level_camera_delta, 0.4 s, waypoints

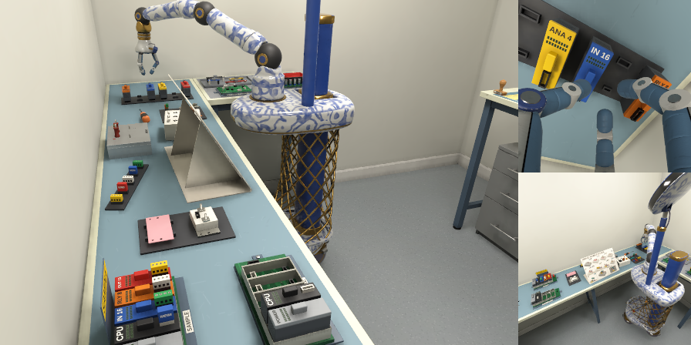R -546 432 1942, -6 100 -2, -96 -7 -27, 31, tips 0 -24 146, 20 12 146, -20 12 147. Base. Camera 578, 0 45 89, 100 0 0

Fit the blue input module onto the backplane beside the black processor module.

R501536522501497497501t500501500i500500500m500500500 B500500500
